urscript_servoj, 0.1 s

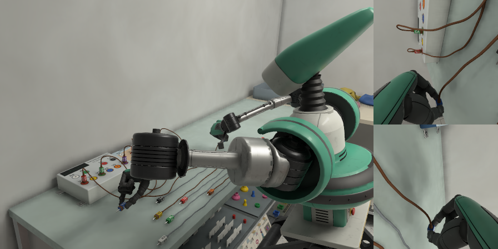R joints 104 62 -111 120 27 -92 50, 517 -347 864, 0 -74 -68, 100 0 0, 2, tips 15 34 124, 16 57 125, 6 44 66, -10 41 58, -21 40 52. L joints 116 50 -125 120 37 -95 63, 509 296 863, -1 73 -68, -100 -2 -1, 1, tips 15 -36 124, 16 -60 126, 7 -44 67, -10 -40 59, -21 -40 54. Torso joints 193. Base. Camera -109 858 1419, 54 -77 -34, -82 -58 2
servoj([1.8146, 1.0858, -1.9331, 2.0979, 0.4731, -1.6046, 0.8669]) # right
rq_move(251) # right
set_thumb([0.015, 0.034, 0.124]) # right
set_index([0.016, 0.057, 0.125]) # right
set_middle([0.006, 0.044, 0.066]) # right
set_ring([-0.010, 0.041, 0.058]) # right
set_little([-0.021, 0.040, 0.052]) # right
servoj([2.0267, 0.8666, -2.1746, 2.0993, 0.6377, -1.6513, 1.0991]) # left
rq_move(252) # left
set_thumb([0.015, -0.036, 0.124]) # left
set_index([0.016, -0.060, 0.126]) # left
set_middle([0.007, -0.044, 0.067]) # left
set_ring([-0.010, -0.040, 0.059]) # left
set_little([-0.021, -0.040, 0.054]) # left
set_torso([0.193])
set_base([0.000, 0.000, 0.0000])

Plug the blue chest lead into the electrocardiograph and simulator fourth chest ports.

servoj([1.8778, 1.1248, -1.7976, 2.0696, 0.7216, -1.4795, 0.8405]) # right
rq_move(255) # right
set_thumb([0.016, 0.044, 0.121]) # right
set_index([0.018, 0.047, 0.122]) # right
set_middle([0.006, 0.044, 0.063]) # right
set_ring([-0.010, 0.042, 0.056]) # right
set_little([-0.021, 0.041, 0.051]) # right
servoj([2.1144, 1.0133, -2.0607, 2.0827, 0.8097, -1.4602, 0.9964]) # left
rq_move(255) # left
set_thumb([0.015, -0.041, 0.123]) # left
set_index([0.017, -0.054, 0.124]) # left
set_ring([-0.011, -0.041, 0.059]) # left
set_little([-0.021, -0.041, 0.053]) # left
set_base([0.000, 0.000, -0.0003])
